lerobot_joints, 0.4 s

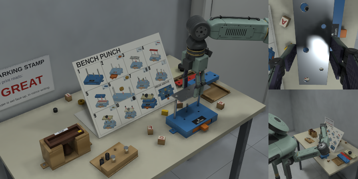R joints 59 111 -78 102 113 -96 -30, 697 -27 952, 1 0 -100, -97 23 -1, 57. Torso joints 589. Base. Camera 202 947 1657, 52 -65 -55, -79 -62 -1
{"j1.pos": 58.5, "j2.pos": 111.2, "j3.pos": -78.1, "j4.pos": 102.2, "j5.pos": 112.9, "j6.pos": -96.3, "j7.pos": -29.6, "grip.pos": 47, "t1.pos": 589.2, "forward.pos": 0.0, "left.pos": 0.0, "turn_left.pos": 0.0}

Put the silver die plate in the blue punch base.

{"j1.pos": 58.3, "j2.pos": 110.8, "j3.pos": -78.4, "j4.pos": 102.5, "j5.pos": 112.7, "j6.pos": -95.8, "j7.pos": -29.2, "grip.pos": 38, "t1.pos": 589.4, "forward.pos": 0.2, "left.pos": -0.1, "turn_left.pos": 0.0}
